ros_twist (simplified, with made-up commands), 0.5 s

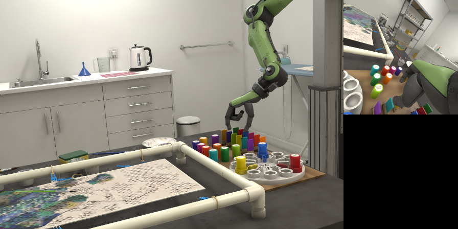R 108 -566 107, 1 -17 -98, -46 -88 15, 26, tips 15 18 124, 15 75 125, 7 43 74, -10 40 66. Base. Camera 1370 -1036 450, -96 18 -21, 20 98 -7

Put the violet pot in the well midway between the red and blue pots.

twist: {linear: {x: -0.180, y: -0.086, z: -0.033}, angular: {x: 0.10, y: -0.19, z: 0.06}}
gripper: {position: 0.026}
thumb: {thumb_x: 0.000, thumb_y: 0.000, thumb_z: 0.000}
index: {index_x: 0.000, index_y: 0.000, index_z: 0.000}
middle: {middle_x: 0.000, middle_y: 0.000, middle_z: 0.000}
ring: {ring_x: 0.000, ring_y: 0.000, ring_z: 0.000}
cmd_vel: {linear: {x: 0.000, y: 0.000}, angular: {z: 0.000}}
